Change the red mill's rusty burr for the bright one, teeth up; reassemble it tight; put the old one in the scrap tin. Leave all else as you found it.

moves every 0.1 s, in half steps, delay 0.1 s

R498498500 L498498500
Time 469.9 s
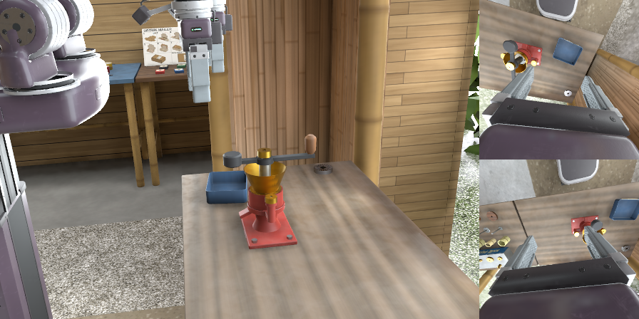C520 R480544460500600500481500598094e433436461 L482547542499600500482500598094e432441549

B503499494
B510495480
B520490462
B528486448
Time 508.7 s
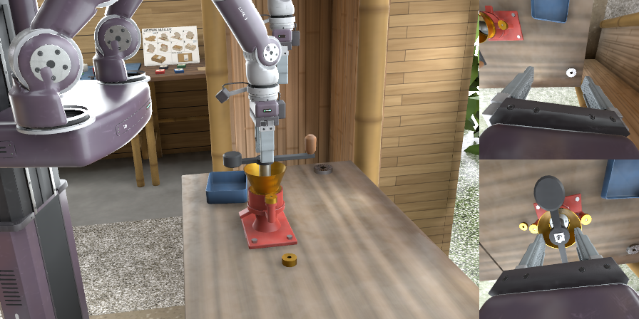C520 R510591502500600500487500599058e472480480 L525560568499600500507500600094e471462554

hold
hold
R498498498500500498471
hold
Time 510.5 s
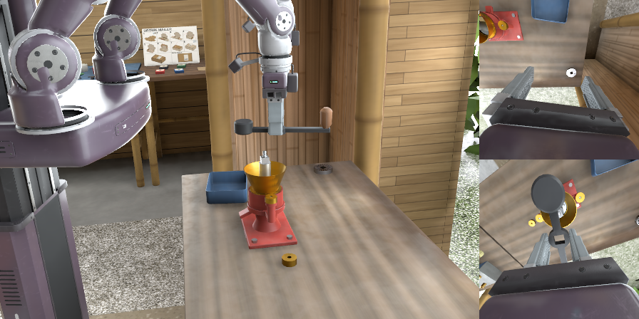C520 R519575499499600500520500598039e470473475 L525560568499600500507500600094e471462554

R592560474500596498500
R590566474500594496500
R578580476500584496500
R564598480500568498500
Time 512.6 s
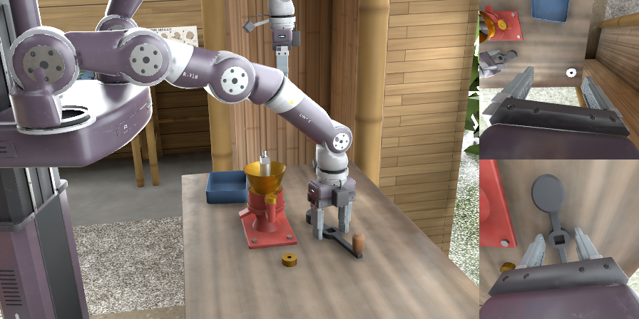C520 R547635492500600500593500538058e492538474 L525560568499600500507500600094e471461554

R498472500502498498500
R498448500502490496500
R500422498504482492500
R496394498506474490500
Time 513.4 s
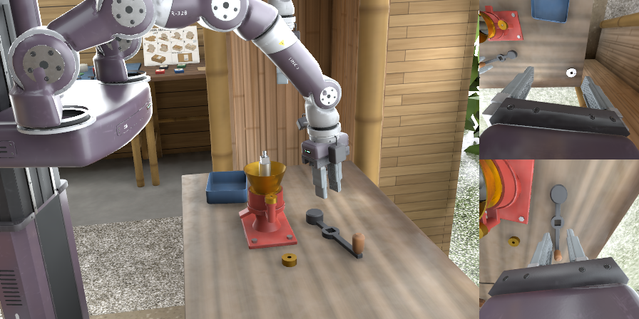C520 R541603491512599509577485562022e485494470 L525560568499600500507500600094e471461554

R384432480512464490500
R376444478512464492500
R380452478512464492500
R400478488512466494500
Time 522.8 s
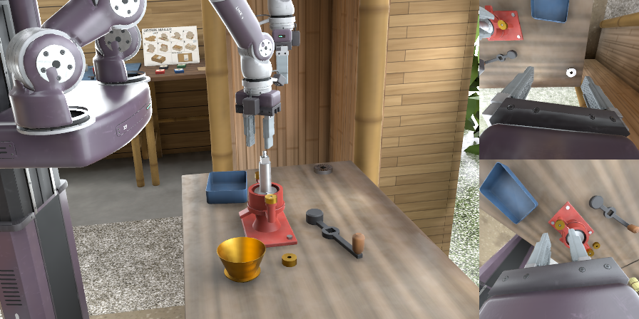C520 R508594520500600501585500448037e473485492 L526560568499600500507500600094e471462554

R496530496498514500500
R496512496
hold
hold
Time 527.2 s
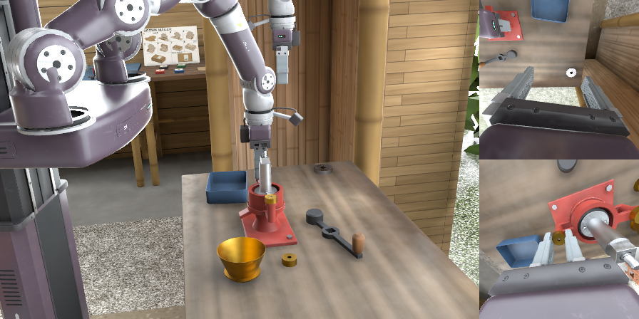C520 R508608519500600500522500402026e476494494 L526560568499600500507500600094e471462554

R496496498502472500500
hold
hold
R498498498500500500500
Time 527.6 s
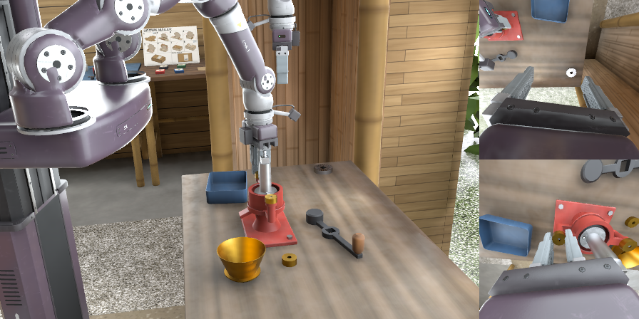C520 R508608519501600500543500410026e476494494 L525560568499600500507500600094e471462554

hold
hold
hold
R496496498502550500510
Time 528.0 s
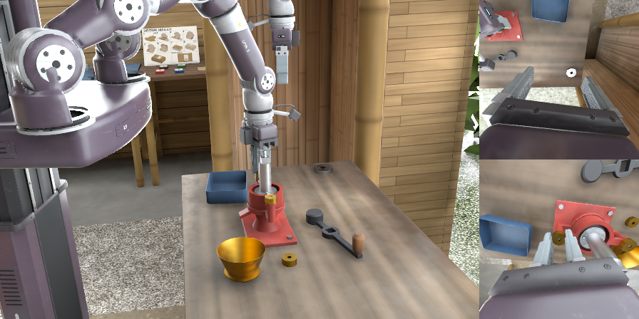C520 R508608519501600500543500410026e476494494 L525560568499600500507500600094e471462554

R496496498502600500500
R498496498500622502500
R498498498500622502500
R498498498500624500500
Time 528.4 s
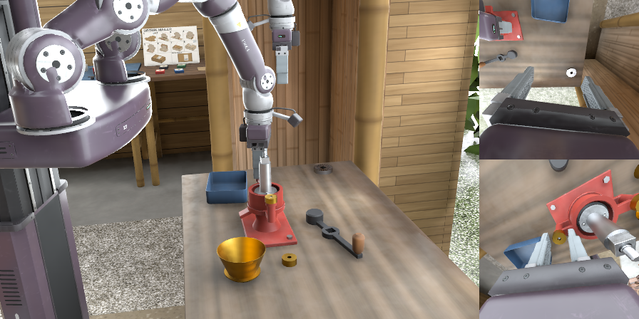C520 R508607519500600501465501406036e476494494 L525560568499600500507500600094e471462554

R498498498500622500500
R498498500500622500500
R498500498500622502500
R498498498500622502500
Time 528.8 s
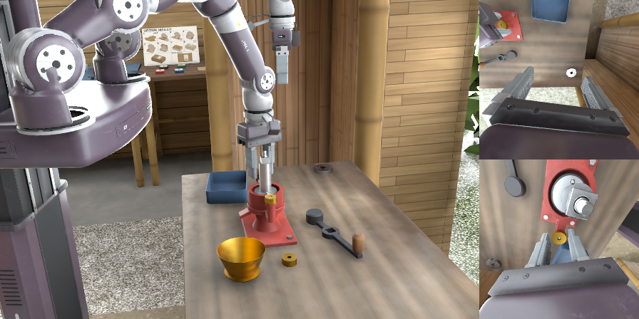C520 R508607519500600501405501469036e476494494 L525560568499600500507500600094e471462554

R498498498500622500500
R498498498500622500500
R498500498500624502500
R498498498500624502500
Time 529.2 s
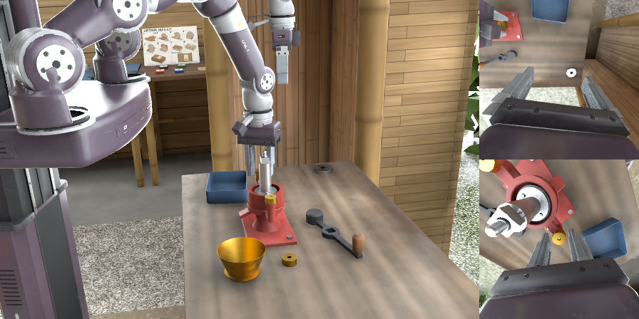C520 R508608519500600501416500555036e476494494 L525560568499600500507500600094e471462554

R498498498500622500500
R498498498500622500500
R498498498500622500500
R498498498500622502500
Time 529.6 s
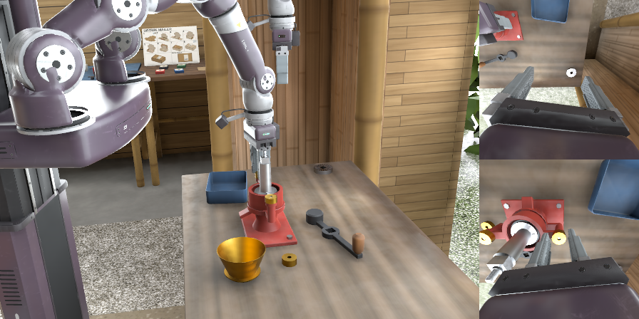C520 R508607519501600500491500600036e476494494 L525560568499600500507500600094e471462554

R496500498500622502500
R498500498500624500500
R498498500500622500500
R498498500500622500500
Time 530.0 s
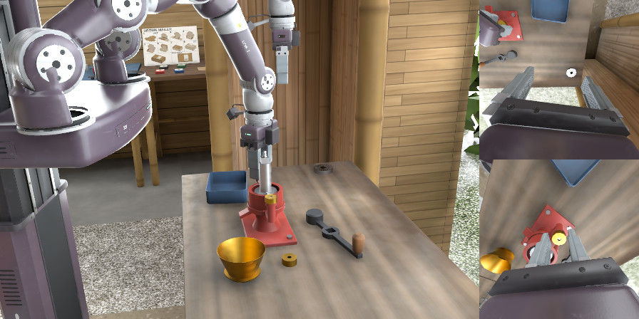C520 R508608519500600500572500570036e476495494 L525560568499600500507500600094e471462554

R498498498500624500500
R498498498500624500500
R498498498500606500485
R498498498500522500500
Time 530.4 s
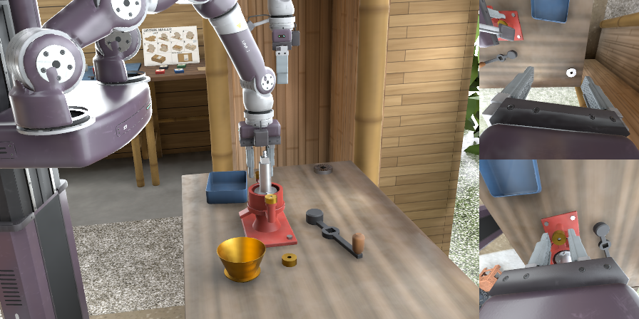C520 R508608519500600500600500491025e476495494 L525560568499600500507500600094e471462554

R498498498500432498500
R498498498500386498500
R498496498500378500495
R498496498500378500500
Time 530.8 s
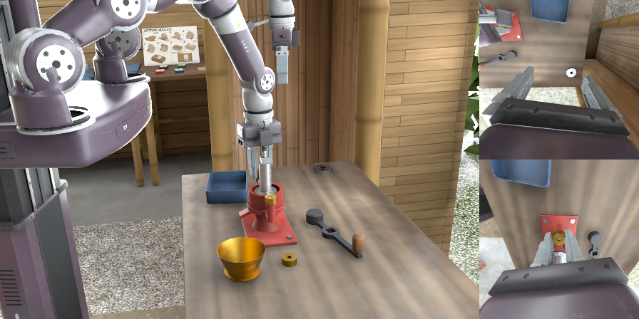C520 R508608519500600500585500553025e475495494 L525560568499600500507500600094e471462554

R498496498502378500500
R498496498502378500500
R498496498500376498500
R500496498500376498500
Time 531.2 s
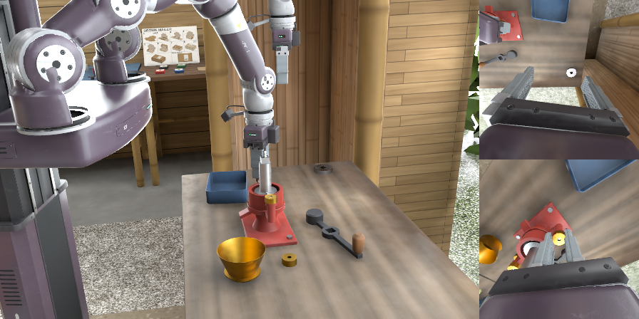C520 R508608519500600500511500599025e475495493 L525560568499600500507500600094e471462554

R500496500500378498500
R500496500500378498500
R500496500502376498500e506496504 Le502504500
R498496500502378498500
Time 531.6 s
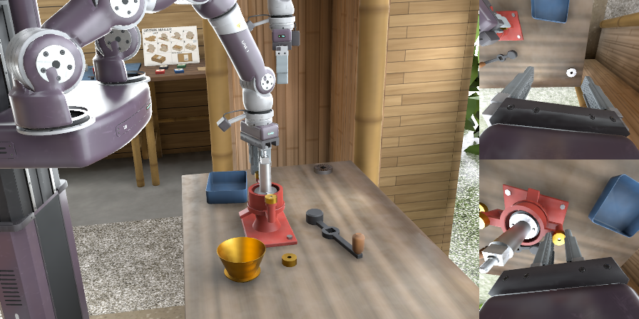C520 R508608519500600500429500570025e476494494 L525560568499600500507500600094e471462554

R498496500500378498500
R498496500500378498500
R498496500500376498500
R498496500500378498500
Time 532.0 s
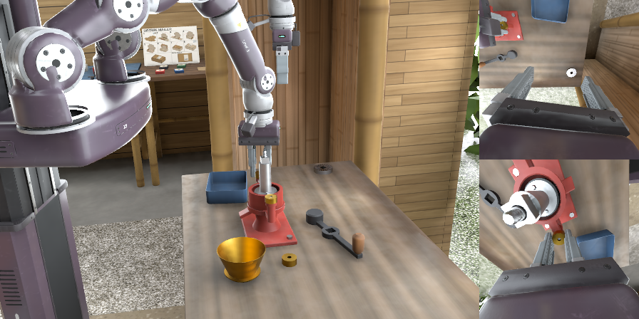C520 R508608519500600500401500489025e476494494 L525560568499600500507500600094e471462554

R498496500500378498500
R498496500502376498500
R498496500502376500500
R498496500500378498500
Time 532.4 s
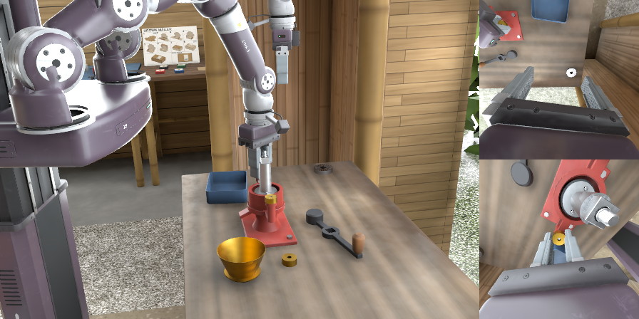C520 R508608519500600500447500415025e476494494 L525560568499600500507500600094e471462554

R498496500500378498500
R498494500502376500500
R498494500502386500500
R498494500502428500500
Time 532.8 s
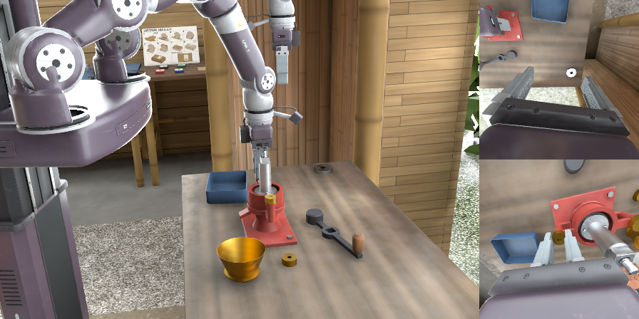C520 R508608519500600500531500405025e476494494 L525560568499600500507500600094e471462554

R498494498502472500500
hold
hold
R498496500500550500511
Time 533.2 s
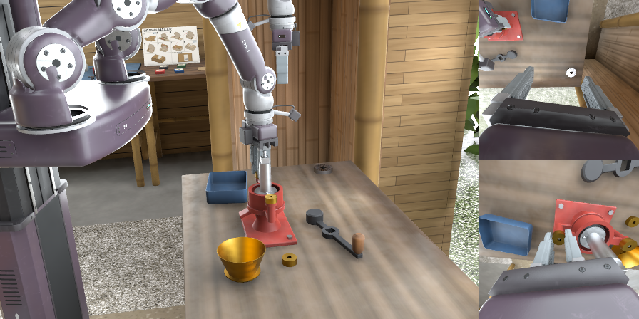C520 R508608519500600500543500410025e476494494 L525560568499600500507500600094e471462554

R498496500500600500500
R498496498500622500500
R496498496500622500500
R498500498500622500500
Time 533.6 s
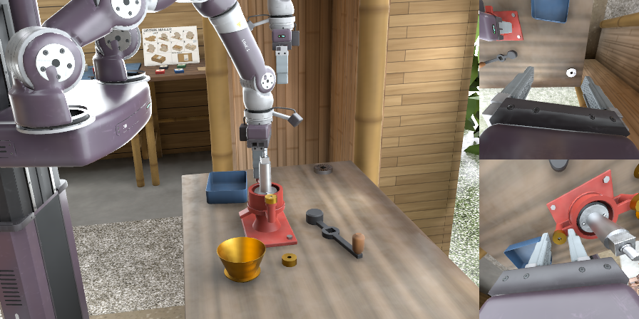C520 R508607519500600501465501406036e476494494 L525560568499600500507500600094e471462554

R498500498500622500500
R498498498500622502500
R498498498500622502500
R498498498500624500500
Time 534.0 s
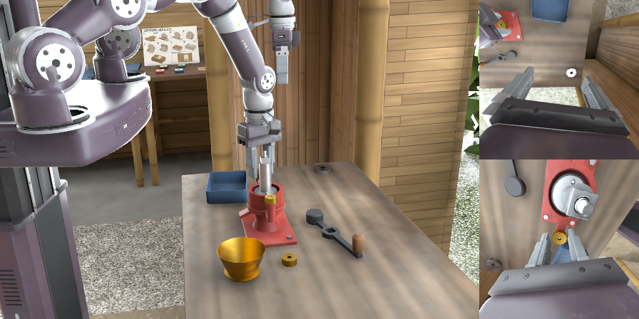C520 R508607519500600501409500458036e476494494 L525560568499600500507500600094e471462554

R496498498500624500500
R496498498500622502500
R498500498500622502500
R498500498500622502500
